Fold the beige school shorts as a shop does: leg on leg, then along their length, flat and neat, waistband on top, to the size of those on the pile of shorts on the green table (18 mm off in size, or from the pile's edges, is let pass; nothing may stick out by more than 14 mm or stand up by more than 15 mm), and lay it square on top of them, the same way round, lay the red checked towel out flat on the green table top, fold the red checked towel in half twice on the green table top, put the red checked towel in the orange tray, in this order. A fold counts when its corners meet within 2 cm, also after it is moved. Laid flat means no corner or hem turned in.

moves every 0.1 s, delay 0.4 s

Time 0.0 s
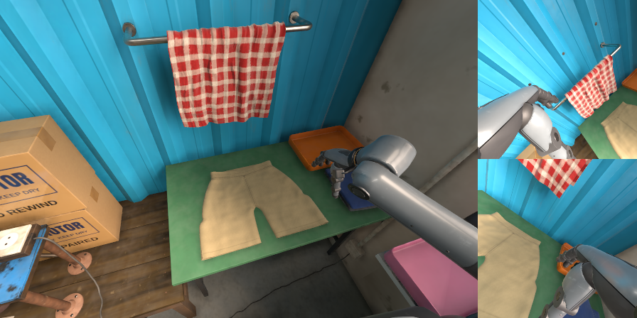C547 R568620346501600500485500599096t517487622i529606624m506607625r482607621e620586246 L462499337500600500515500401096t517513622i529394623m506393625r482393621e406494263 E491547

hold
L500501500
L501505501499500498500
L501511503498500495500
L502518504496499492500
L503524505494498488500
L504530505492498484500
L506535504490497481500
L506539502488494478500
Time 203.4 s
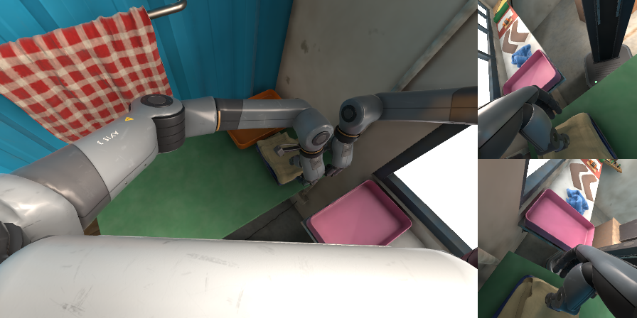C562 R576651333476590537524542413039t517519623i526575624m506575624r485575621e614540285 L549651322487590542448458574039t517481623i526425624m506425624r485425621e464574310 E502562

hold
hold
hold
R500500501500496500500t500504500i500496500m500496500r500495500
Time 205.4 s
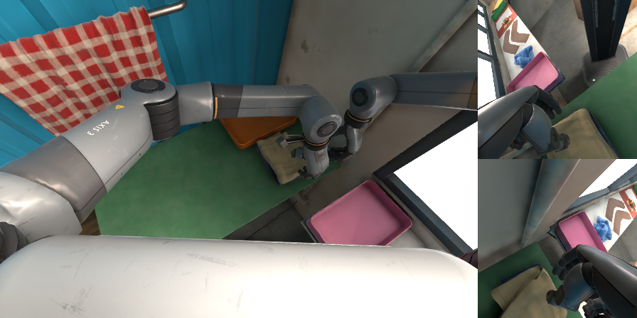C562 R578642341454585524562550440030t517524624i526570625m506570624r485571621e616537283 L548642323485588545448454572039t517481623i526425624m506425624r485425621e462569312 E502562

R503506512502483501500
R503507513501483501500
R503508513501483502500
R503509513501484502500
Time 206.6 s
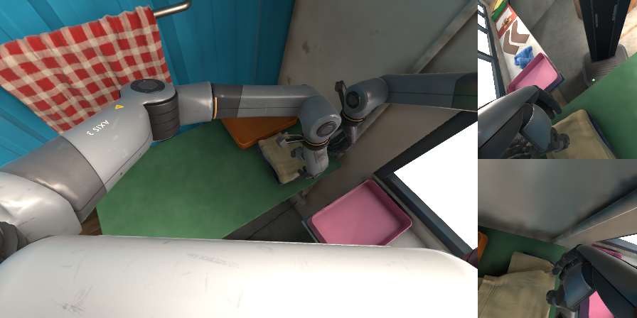C562 R576647347445583490583556504030t517524624i526570625m506570624r485571621e615541288 L549642324486588545448454572039t517481623i526425624m506425624r485425621e465569314 E502562

R508514504500488501500
R508513504501488501500
R507512504501489501500
R506513503500490501500 L506503505
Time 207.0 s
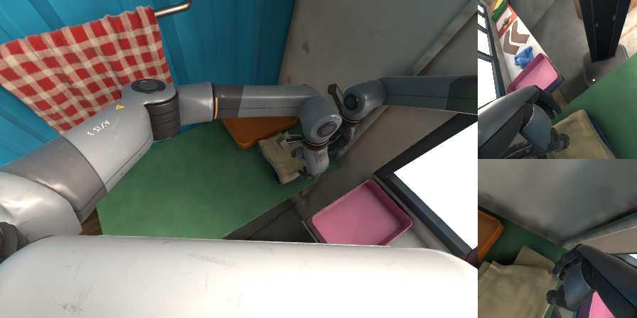C562 R575649347447582480579557524030t517524624i526570625m506570624r485571621e615544289 L549642324486588545448454572039t517481623i526425624m506425624r485425621e465569314 E502562

R505512503500490501500 L505503505
R506510503500491501500
R506510503500493501500
R506511503500496500500
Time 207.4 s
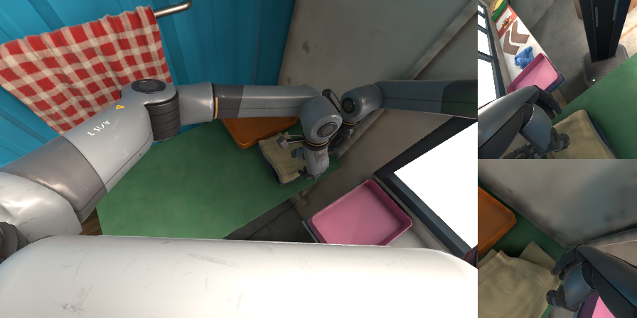C562 R575653347451582471572557539030t517524624i526570625m506570624r485571621e614546290 L549642323486588545448455572039t517481623i526425624m506425624r485425621e465569314 E502562

R506513503
R505514503
R506515502
R506515502e496504504
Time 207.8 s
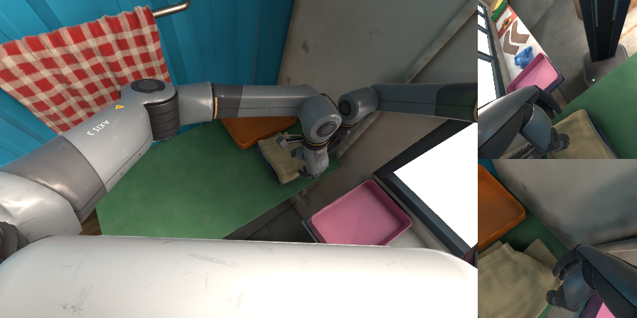C562 R574655347454582466566557549030t517524624i526570625m506570624r485571621e613548290 L549642324486588545448454572039t517481623i526425624m506425624r485425621e464569314 E502562

R506515502
R505513503500500501500
R505511502
R506508501
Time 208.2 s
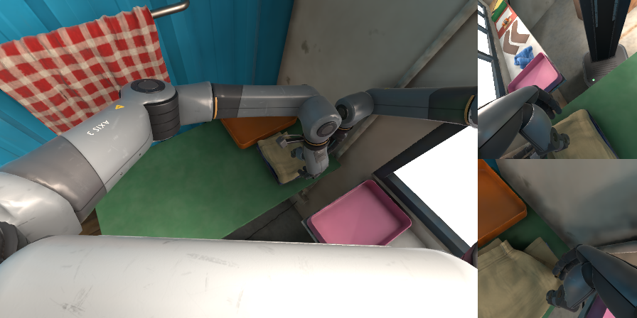C562 R573660347455582465565557550030t517524624i526570625m506570624r485571621e612550291 L548642323486588545448454572039t517481623i526425624m506425624r485425621e464569313 E502562

R507505501
hold
hold
Re498496503
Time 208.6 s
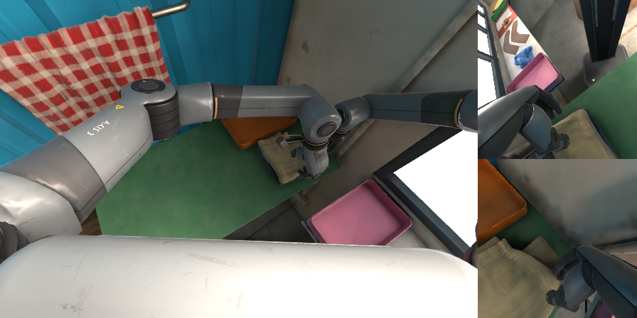C562 R573664347455582465565557551030t517524624i526570625m506570624r485571621e610553292 L549642323486588545448455572039t517481623i526425624m506425624r485425621e464569313 E502562

Re494491508
Re490486512
Re489485512
Re488485512
Re488485512
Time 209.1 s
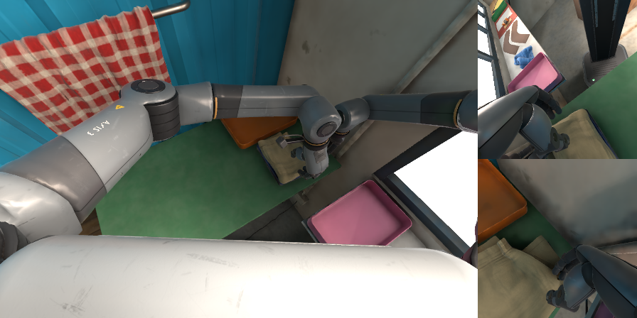C562 R573665346455582465565557551030t517524624i526570625m506570624r485571621e610552292 L548642323486588545448455572039t517481623i526425624m506425624r485425621e464569313 E502562

Re488486510
R508501499e487488510 Le500500500
Re487489509
hold
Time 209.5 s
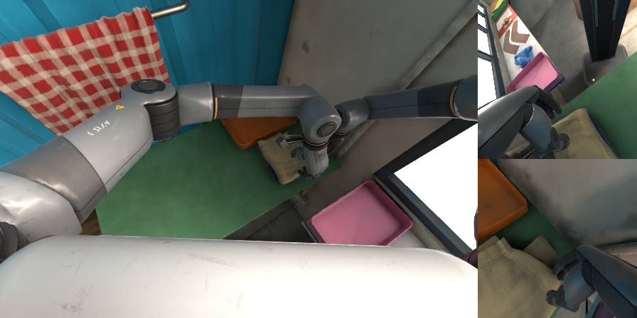C562 R573665346455582464564558550030t517524624i526570625m506570624r485571621e605546297 L548643323486588545448455572039t517481623i526425624m506425624r485425621e464569312 E502562

R508501497 L504499498
R508501498500501500500
hold
L504501499
